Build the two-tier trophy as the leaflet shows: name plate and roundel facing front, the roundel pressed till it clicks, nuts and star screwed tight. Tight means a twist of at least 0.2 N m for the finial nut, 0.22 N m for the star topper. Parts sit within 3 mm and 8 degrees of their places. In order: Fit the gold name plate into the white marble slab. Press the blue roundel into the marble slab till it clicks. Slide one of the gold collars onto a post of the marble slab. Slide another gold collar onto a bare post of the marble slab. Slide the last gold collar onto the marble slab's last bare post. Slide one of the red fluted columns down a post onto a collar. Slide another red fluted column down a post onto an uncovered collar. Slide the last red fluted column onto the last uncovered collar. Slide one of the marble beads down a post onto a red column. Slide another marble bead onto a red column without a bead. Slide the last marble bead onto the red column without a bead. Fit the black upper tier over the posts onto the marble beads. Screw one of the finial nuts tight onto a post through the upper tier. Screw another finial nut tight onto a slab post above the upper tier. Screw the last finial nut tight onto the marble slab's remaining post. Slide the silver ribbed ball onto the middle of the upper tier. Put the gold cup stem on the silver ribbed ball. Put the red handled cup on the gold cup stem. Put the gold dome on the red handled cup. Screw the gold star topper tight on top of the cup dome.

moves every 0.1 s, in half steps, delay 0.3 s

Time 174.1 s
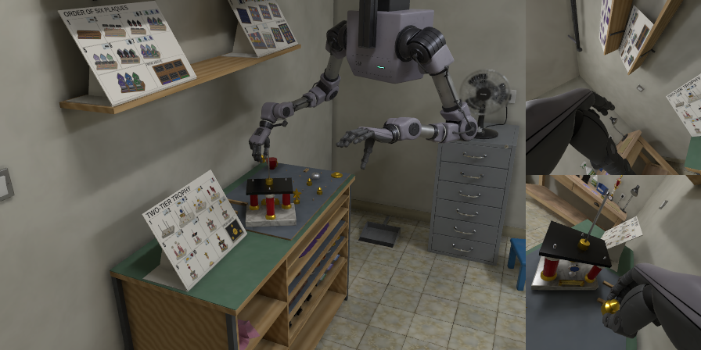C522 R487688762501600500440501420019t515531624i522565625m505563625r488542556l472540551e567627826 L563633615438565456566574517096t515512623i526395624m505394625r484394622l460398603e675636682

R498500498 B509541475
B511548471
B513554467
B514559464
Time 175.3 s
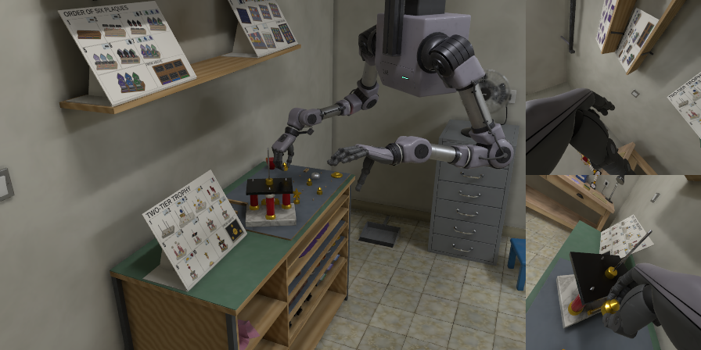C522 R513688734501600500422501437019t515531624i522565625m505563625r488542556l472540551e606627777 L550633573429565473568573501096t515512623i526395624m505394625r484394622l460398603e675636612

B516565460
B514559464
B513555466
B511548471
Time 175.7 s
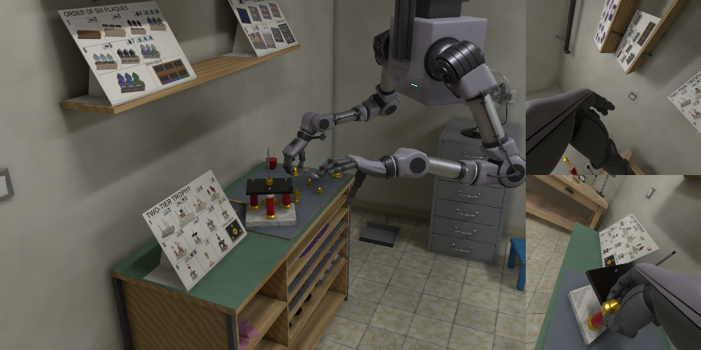C522 R523688718501600500415501448019t515531624i522565625m505563625r488542556l472540551e621627748 L540633553427565482567573492096t515512623i526395624m505394625r484394622l460398603e669636576

B509541475
B507534479
B506527483
Rt504526490r500501500l500501500 B504518489
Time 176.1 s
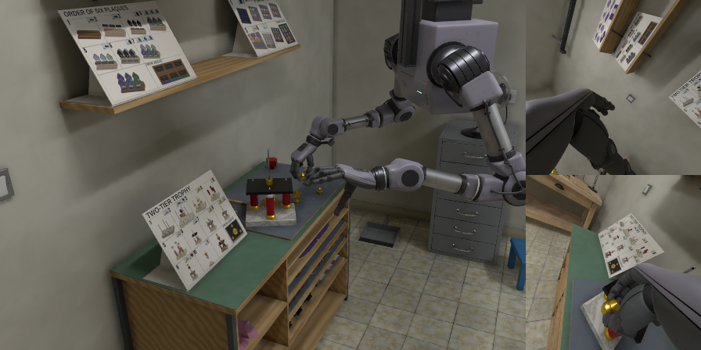C522 R530688704501600500410500456019t515531624i522565625m505563625r488542556l472540551e630627725 L530633538425565489566573486096t515512623i526395624m505394625r484394622l460398603e660636548

B502510495
hold
hold
hold
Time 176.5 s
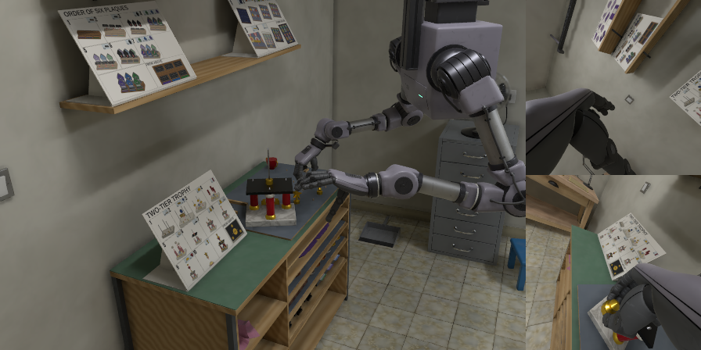C522 R532688696501600500408501461019t515530624i522565625m505563625r488543556l472540551e634627712 L524633531425565493565574482096t515512623i526395624m505394625r484394622l460398603e655636534

hold
R498500500500502500500
R484500500500512500500
R467500503500524500500
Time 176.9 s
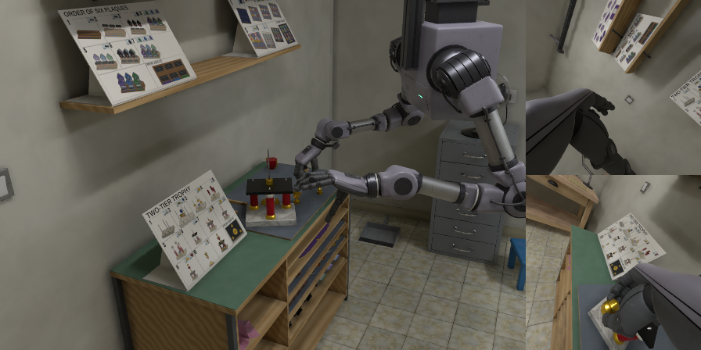C522 R532688696501600500408501461019t516530624i522565625m505563625r488543556l472540551e634627712 L525633531425565493565573482096t515512623i526395624m505394625r484394622l460398603e655636534

R454500502500532500500
R452500503500536500500
R450500505502538500500
R450500505502536500500
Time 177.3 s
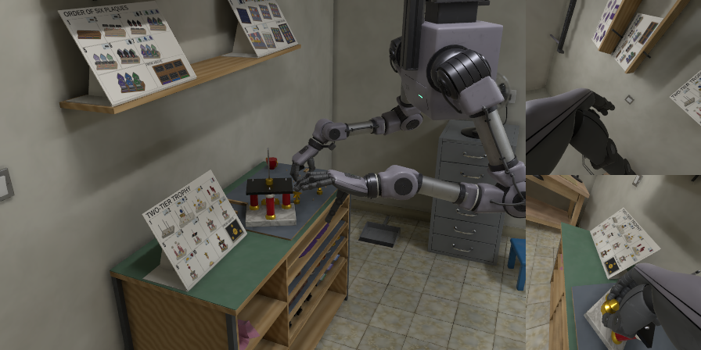C522 R528688697501600499404501471019t516530624i522565625m505563625r488543556l472540551e632630709 L525633531425565493565573482096t515512623i526395624m505394625r484394622l460398603e655636534

R450500505502536500500
R448498504502538502500
R448500502502538500500
R450500503502536500500
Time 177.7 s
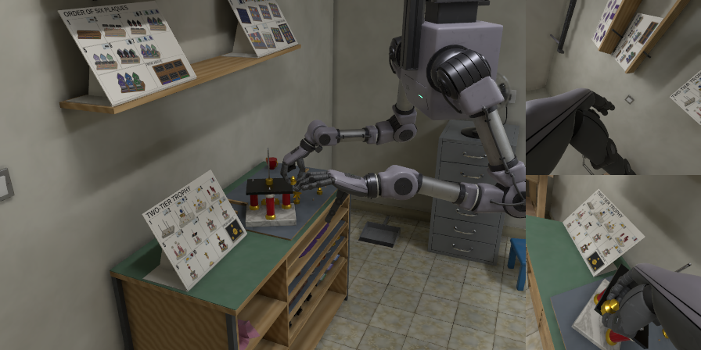C522 R518688697501600499400501497019t516530624i522565625m505563625r488543556l472540551e624637697 L525633531425565493565574482096t515512623i526395624m505394625r484394622l460398603e655636534

R450500505500538500500
R448498504502538500500
R448498504502538500500t502525491
R450500503502536500500
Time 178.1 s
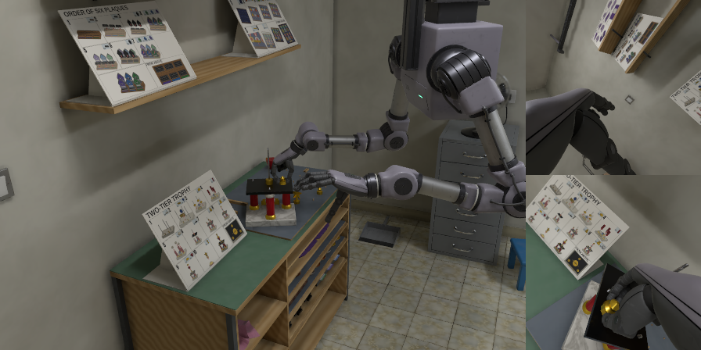C522 R507688698500600499403500523019t516530624i522565625m505563625r488543556l472540551e613642687 L524633531425565493565574482096t515512623i526395624m505394625r484394622l460398603e655636534

R462508504502528500500
R477514501502516500500
R492512500500508500500
hold
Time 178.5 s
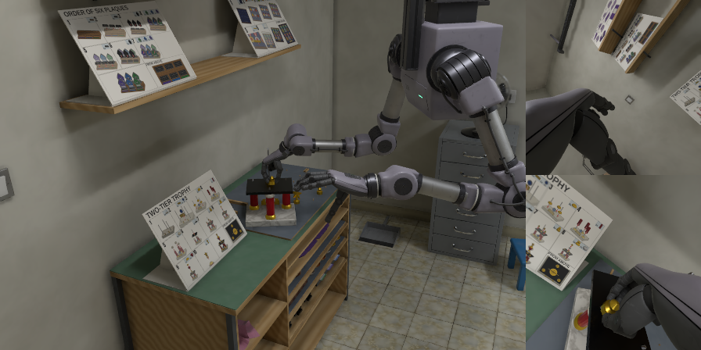C522 R497688699500600499412500548019t516530624i522565625m505563625r488543556l472540551e601643678 L524633531425565493565574482096t515512623i526395624m505394625r484394622l460398603e655636534

hold
hold
R500508500
R500516502
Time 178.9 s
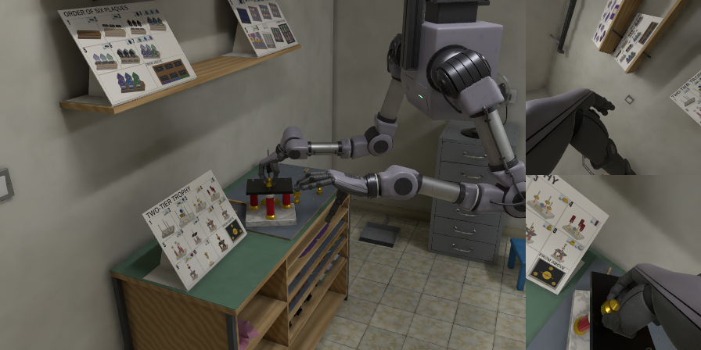C522 R495690699500600499415500553019t516530624i522565625m505563625r488543556l472540551e597643675 L524633531425565493565574482096t515512623i526395624m505394625r484394622l460398603e655636534

R500520500
R500516500
R500510500
hold
hold
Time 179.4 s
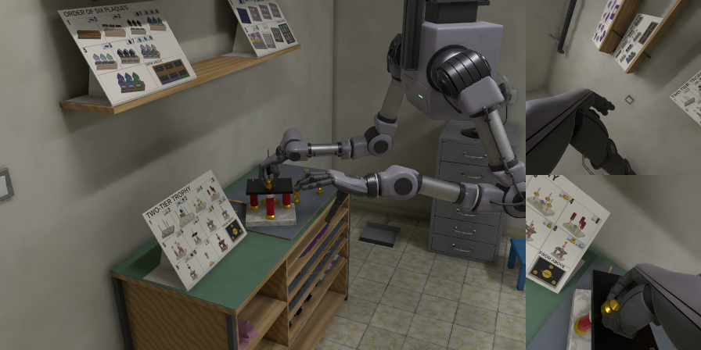C522 R495693699500600499415500553019t516530624i522565625m505563625r488543556l472540551e597643675 L525633531425565493565573482096t515512623i526395624m505394625r484394622l460398603e655636534

R500502500500546498500
R500502500500592498500
R500502498500616500500
R502502500500620500500
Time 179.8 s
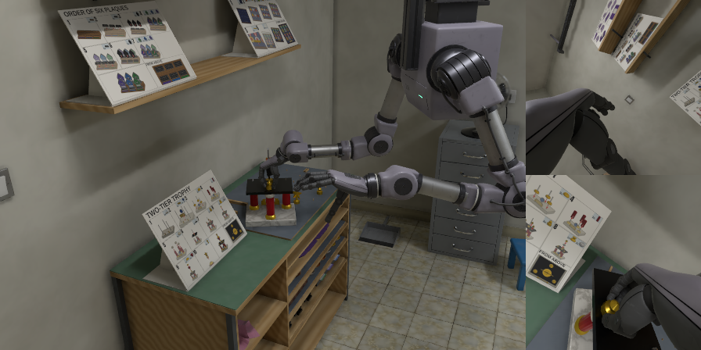C522 R495694699500600499415500553019t516530624i522565625m505563625r488543556l472540551e597643675 L525633531425565493565574482096t515512623i526395624m505394625r484394622l460398603e655636534

R502502500500620498500
R500502500502620498500
R502502500502620498500
R502500500500612498500t503527490m500489496
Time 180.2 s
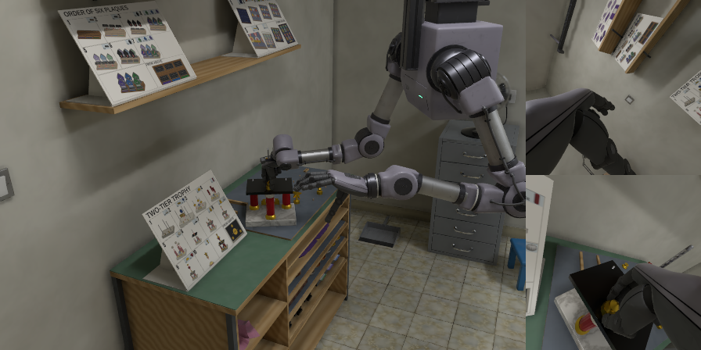C522 R495694699499600498480502598019t515530624i522564625m505562624r488543556l472540551e579638664 L524633531425565493565574482096t515512623i526395624m505394625r484394622l460398603e655636534

R504500501500574498500
R504500501
R504500501500506498500
hold
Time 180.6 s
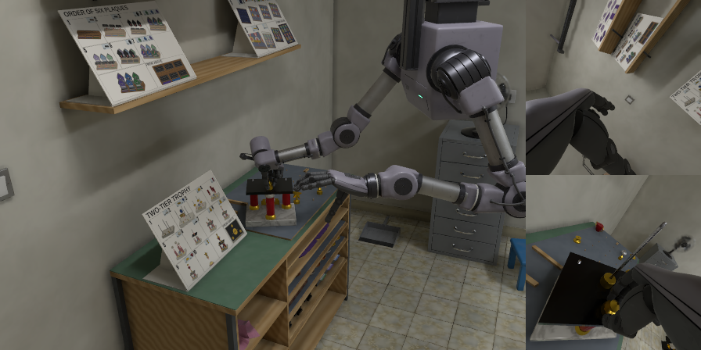C522 R495694699498600500550501587019t515530624i522564625m505562624r488543556l472540551e561627663 L524633531425565493565574482096t515512623i526395624m505394625r484394622l460398603e655636534

hold
Rt502521493i499490497m500491496
Rt501507498i500496499m500497499
Rt500499500i500501500m500501500
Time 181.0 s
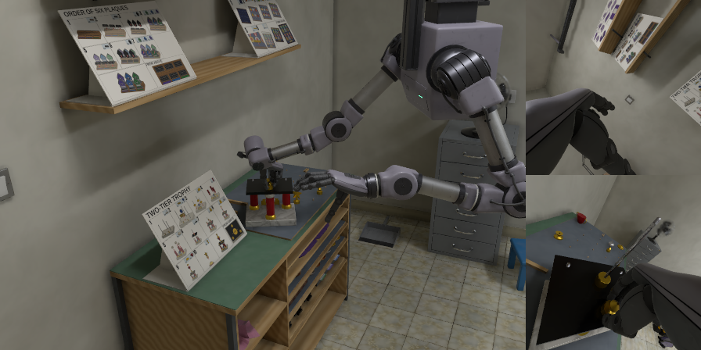C522 R495694699499600500561500580019t515530624i522564625m505562625r488543556l472540551e557623663 L524633531425565493565574482096t515512623i526395624m505394625r484394622l460398603e655636534

hold
Ri500501500m500501500
Rt500501500i500501500m500501500
Rt500500499i500502500m500502500
R497504503
R495508505500492500500
R493506503500454502500i500499500
R498504500500412502500i500498500
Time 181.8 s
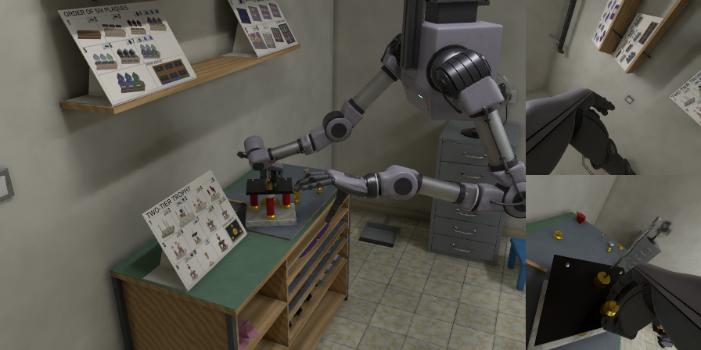C522 R495694699499600500561500580025t515526624i522567625m505565625r488543556l472540551e556623663 L524633531425565493565574482096t515512623i526395624m505394625r484394622l460398603e655636534

R505504497500388500500t500502500i500500501m500498500r500497510l501497508
R502500498500382500500t500506499i500499500m500497499r500497508l501497506
R500498500500380500500t500500501i500501500m500502500r500497507l501498506
R500500498500382502500t500498501i500498500m500501500r500500503l500500503
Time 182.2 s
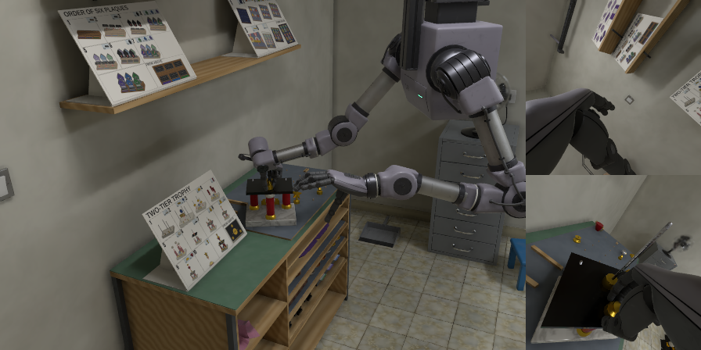C522 R494695700499600499534501594025t515526624i522567625m505566625r488543556l472540551e565630663 L524633531425565493565573482096t515512623i526395624m505394625r484394622l460398603e655636534

R502500500500380502500i500496500
R502498498500396502500m500501500
R500500500502472502500t500509498i500498499m500497499
R498500500500560502500t502524493i499491497m500490497r500500498l500500498
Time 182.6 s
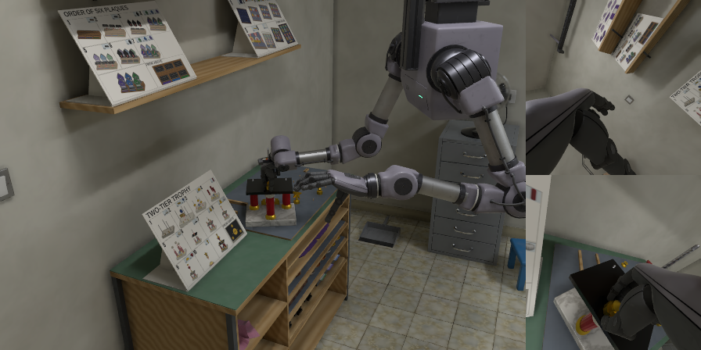C522 R494695699501600499453502588025t515526624i522566625m505566625r489539565l473537558e586641667 L525633531425565493565573482096t515512623i526395624m505394625r484394622l460398603e655636534

R497500497500606502500t504536485i499484494m500484493r500500497
R496498501500618502500t506537483i499482493m500485493l500500497
R496498501502618500500t507533486i499483494m500486494r500500497
R495498503502622500500t506525491i499487496m500490496
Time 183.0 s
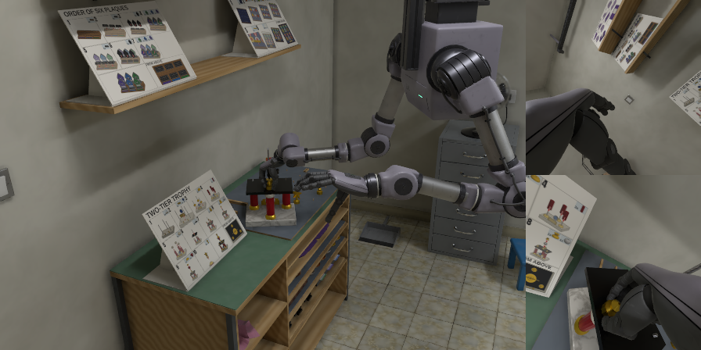C522 R495695699500600499443501582020t513529624i522564625m505563624r489540565l473538559e588641667 L525633531425565493565573482096t515512623i526395624m505394625r484394622l460398603e655636534

R497498503500620498500t502509498i500496499m500496499r500500501l500500501
R497498503500602498500t501500500i500501500m500500499
R498498502500524498500t501499500m500501500
R498498500500442500500i500502500
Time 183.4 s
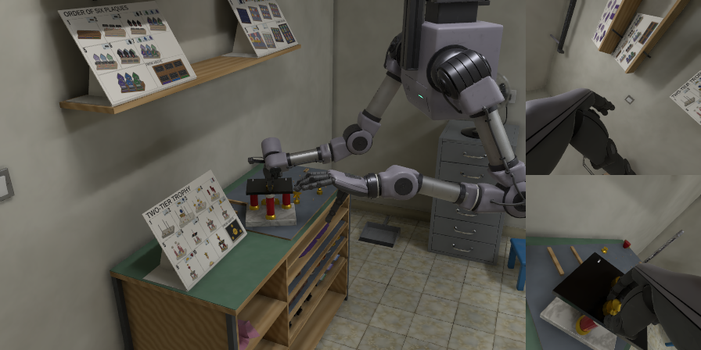C522 R494695699499600499512501599019t512529624i522563625m505563624r489540562l473538556e572634663 L525633531425565493565573482096t515512623i526395624m505394625r484394622l460398603e655636534

R504502499500396500500
R502500498500382500500
R500500500502380500500
R500500500502382502500t502501500i500500501m500502501r500500503l500500502
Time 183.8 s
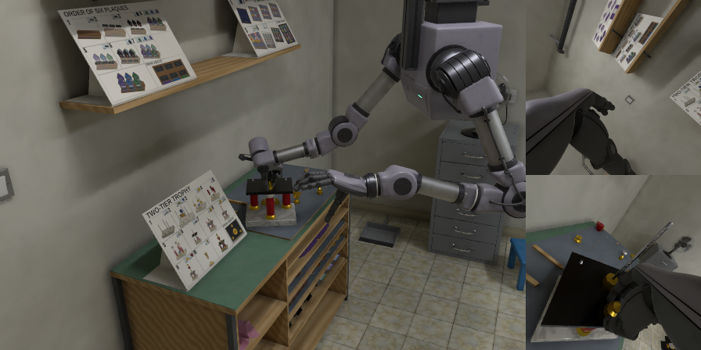C522 R494695700499600499534501594023t512527624i522564625m505565624r489540564l473538558e565630663 L524633531425565493565574482096t515512623i526395624m505394625r484394622l460398603e655636534

R500500498500382502500i500497501
R500498500500396502500r500500502
R500500500500472502500t501508499i500498499m500497499
R500500502498560502500t502523493i499491496m500490496r500500497l500500498
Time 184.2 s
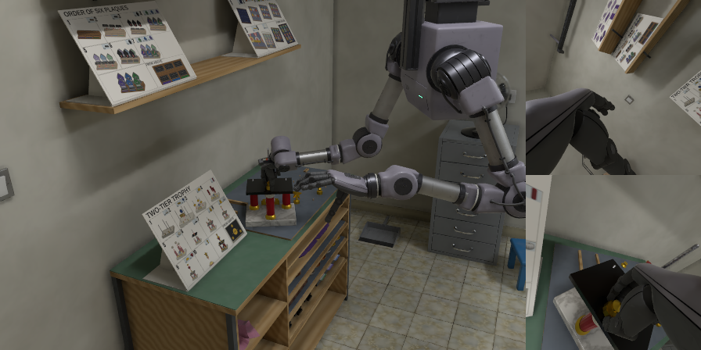C522 R494695699501600499445501583024t514526624i522565625m505565625r489540565l473538559e591642669 L525633531425565493565573482096t515512623i526395624m505394625r484394622l460398603e655636534

R497500497498608502500t504535486i499484494m500484493
R496500501500618500500t506534486i499483494r500500497l500500497
R497498503502618500500i499483494m500485494r500500497
R497498503502618500500t505525491i499487496m500489496r500500498
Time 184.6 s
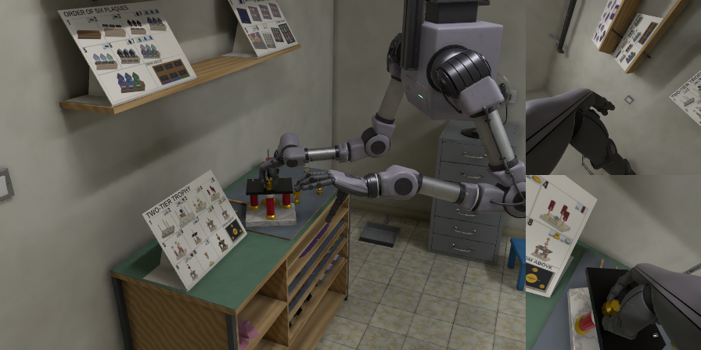C522 R495695699501600499434501575020t513529624i522564625m505564624r489540566l473538559e591642670 L525633531425565493566573482096t515512623i526395624m505394625r484394622l460398603e655636534

R497498503500618498500t502509498i500496499m500497499r500500501l500500501
R497498503500602498500t500500499i500501500m500501500
R497498503500524498500t501500500i500501500
R498498502500442500500t502500500i500502500m500501500
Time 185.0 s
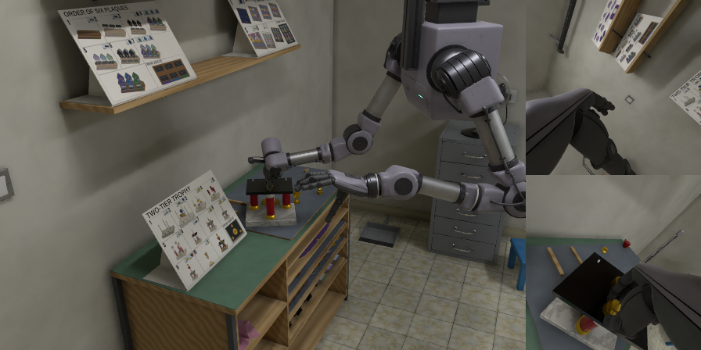C522 R494695699498600499523501597019t512529624i522563625m505563624r489540562l473538556e566630662 L525633531425565493565573482096t515512623i526395624m505394625r484394622l460398603e655636534

R504502499500394500500t501500500m500499499
R502502498500384500500
R500500500500384500500t500501499
R500500500502380500500t502500500m500502501r500500503l500500502
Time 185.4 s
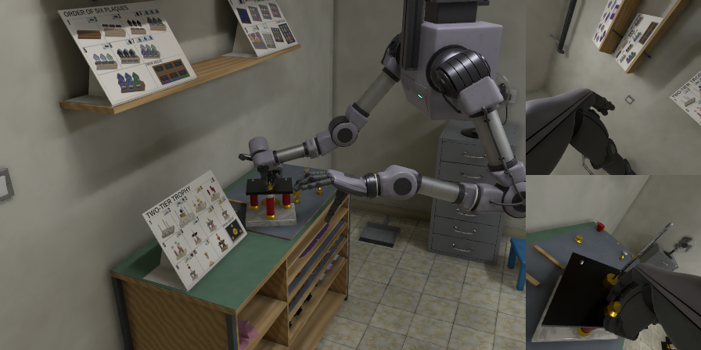C522 R494695700499600499533501594023t512527624i522565625m505565625r489540563l473538557e565630663 L524633531425565493565574482096t515512623i526395624m505394625r484394622l460398603e655636534

R502500498500380502500i500496500
R502498500500396502500t502499501
R500498502500474502500
R498500500500560502500t501514497i500495498m500494498r500500499l500500499
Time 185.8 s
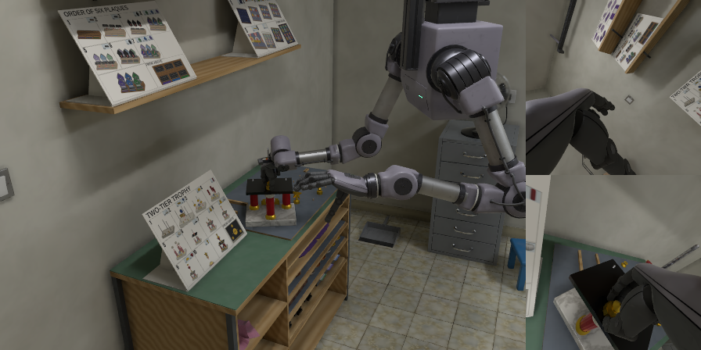C522 R494695699501600499453501588024t513526624i522566625m505565624r489540564l473538558e586641666 L524633531425565493565573482096t515512623i526395624m505394625r484394622l460398603e655636534

R497502497498606502500t503529490i499488496m500487495r500500497l500500497
R498500502500618502500t505537483i499483493m500483492
R497500503502618500500t506534485m500485493r500500497
R497498503502618498500t504527490i499486495m500488495l500500499
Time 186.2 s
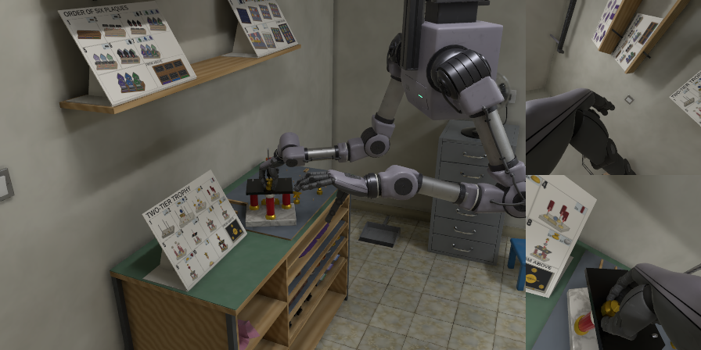C522 R494695699501600499435501576023t515527624i522564625m505566625r489540566l473538559e591642669 L525633531425565493565573482096t515512623i526395624m505394625r484394622l460398603e655636534

R499498504500618498500t501509498i500495499m500496499r500500501l500500501
R499498504500604500500t501499500i500501500m500501500
R500498502500526498500t501499500m500501500
R500500502500444498500i500502500m500501500
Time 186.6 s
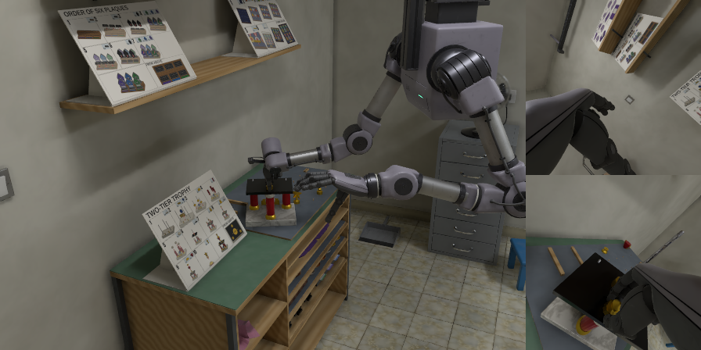C522 R494695699499600499511501599019t513530624i522563625m505563624r489540563l473538556e572634663 L525633531425565493565574482096t515512623i526395624m505394625r484394622l460398603e655636534

R504504499500394498500t501500500i500501500
R502502498500382500500
R500498500500382502500
R500498500500382502500t501500500i500502501m500500501r500500502l500500502
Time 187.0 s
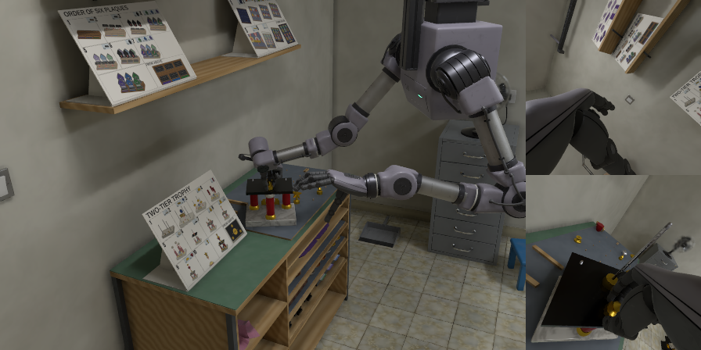C522 R494695700499600499524501597024t514527624i522565625m505566624r489540564l473538557e571634663 L524633531425565493565574482096t515512623i526395624m505394625r484394622l460398603e655636534

R502500500500384502500m500497501
R500500500500398502500
R500500500500476502500t501508499i500496499m500498499
R498500500500560502500t502523494i499488497m500492496r500500497l500500498
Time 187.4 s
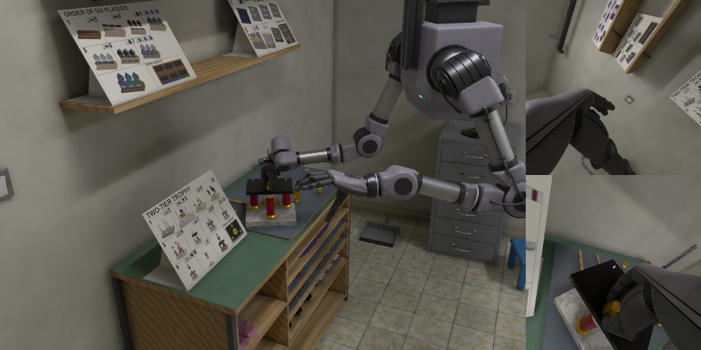C522 R494695699501600499443501582025t514526624i522566625m505566625r489540565l473538558e591642669 L525633531425565493565573482096t515512623i526395624m505394625r484394622l460398603e655636534

R494500499498608502500t504535486i499482494m500486493
R494500501500618502500t505534485i499482494m500485493r500500497l500500497
R495500503500622500500t507533486m500485493r500500497
R495498503500618500500t506525491i499488496m500489495r500500498
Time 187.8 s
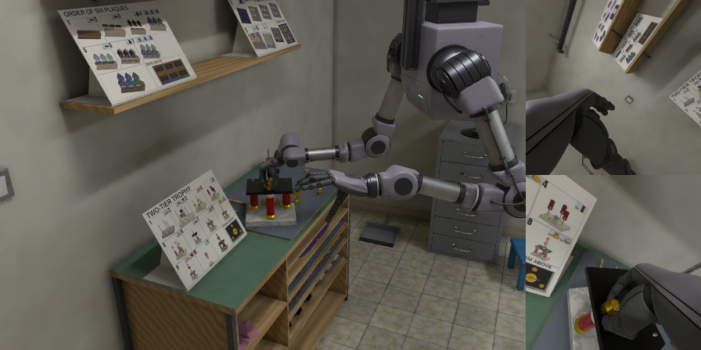C522 R495695699501600499434501576020t514529624i522565625m505563625r489540566l473538559e592642669 L525633531425565493566573482096t515512623i526395624m505394625r484394622l460398603e655636534

R497498503500622498500t503508498i500496499m500496499r500500501l500500501
R497498503502602498500t501500500i500501500m500501500
R497498503502526498500t501500500
R498498502500442500500t502500500i500502500m500501500
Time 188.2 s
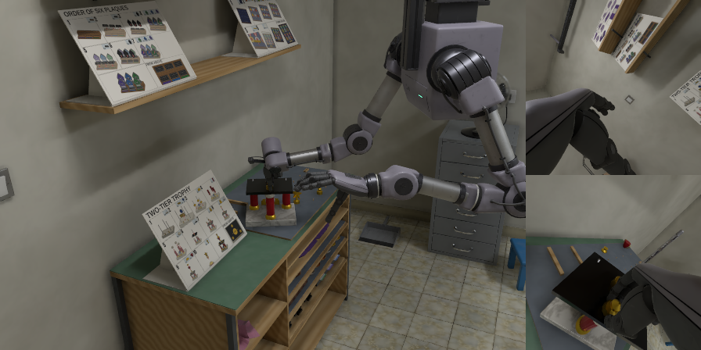C522 R495695699499600498512502599018t511530624i522564625m505562624r489540561l473538556e572634663 L525633531425565493565573482096t515512623i526395624m505394625r484394622l460398603e655636534

R502502498498394500500t501500500
R502502498500384500500m500500499
R498500500502384500500
R500500500500384502500t503501500m500501500r500500503l500500502
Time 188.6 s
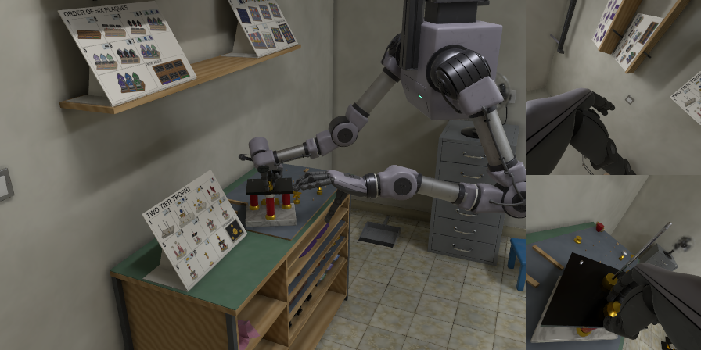C522 R494695700499600499533501594023t512527624i522565625m505565625r489540563l473538557e565630663 L524633531425565493565574482096t515512623i526395624m505394625r484394622l460398603e655636534

R500500500500384502500i500496500m500502501
R500498500500390502500
R500498500500428502500
R500500502498470502500t501515496i500495498m500494498r500500499l500500499
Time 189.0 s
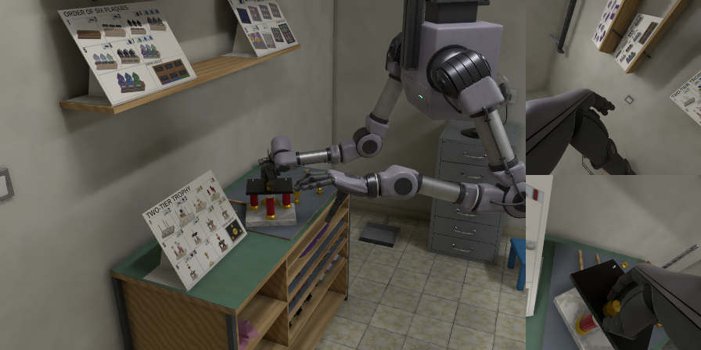C522 R494695699501600499444501583024t514527624i522566625m505566624r489540565l473538558e591642669 L525633531425565493565573482096t515512623i526395624m505394625r484394622l460398603e655636534

R498500500498496502500t502528490i499488496m500487495r500500497l500500497
Rt504537484i499483494m500484493
Rt504534485r500500497
R498498502500508500500t504533486r500500497l500500498
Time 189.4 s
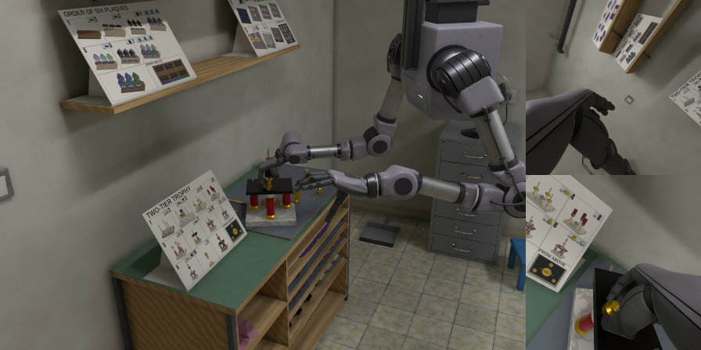C522 R494695699501600500415501552023t515528624i522564625m505566625r489540566l473538559e596642674 L525633531425565493565573482096t515512623i526395624m505394625r484394622l460398603e655636534

R498500502500546500500t504532487i499484494m500487494l500500498
R497500503500588500500t504530488i499485495m500488495r500500497l500500498
R497500503500612500500t503527490i499487496m500489496l500501498
R497500503500616500500t503525491i499488496m500490496r500501497l500501498
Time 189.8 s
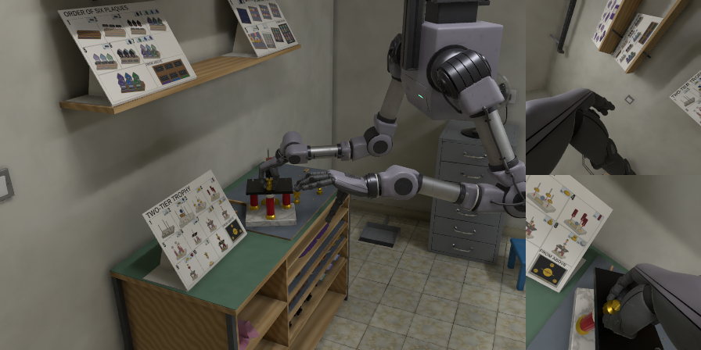C522 R495695699500600499416501554019t515530624i522564625m505564624r489540562l473538556e596643674 L525633531425565493565573482096t515512623i526395624m505394625r484394622l460398603e655636534

R499500504500620498500t503524492i499489496m500491497r500501497l500501498
R499500504502618498500t503518495i499492498m500493498r500500498
R501500504502618498500t501506498i500497499m500498499r500499501l500500501
R501500504500602498500t501500500i500501500m500501500r500499502
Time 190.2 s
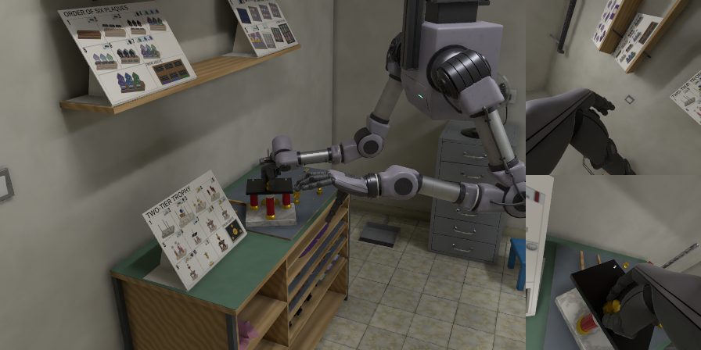C522 R494695699499600498471502596019t514530624i522563625m505564624r489541559l473539553e583639665 L525633531425565493565573482096t515512623i526395624m505394625r484394622l460398603e655636534

R502498502500526498500i500501500
R500500500500442498500t501500500i500502500m500501500
R505504497500394498500
R502502498500380500500t500499499i500502500m500501499
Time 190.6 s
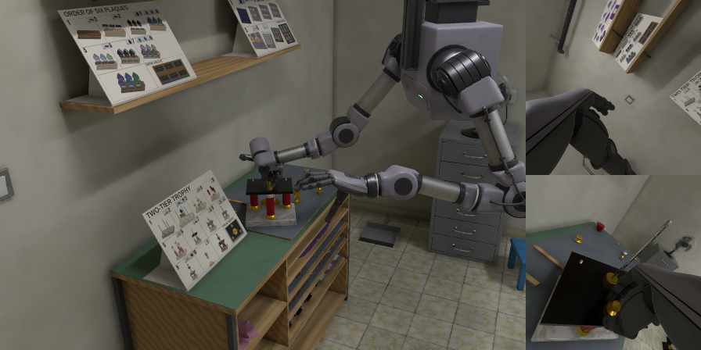C522 R494695700498600500548501588021t513528624i522564625m505565624r489540558l473539553e561627663 L524633531425565493565574482096t515512623i526395624m505394625r484394622l460398603e655636534

R502500500500382500500m500502500
R502500498500382500500t501500500i500499500m500500501r500500507l500499506
R502500498500382500500t501499500i500496500m500498501
R500500500500398502500t500499501m500497501
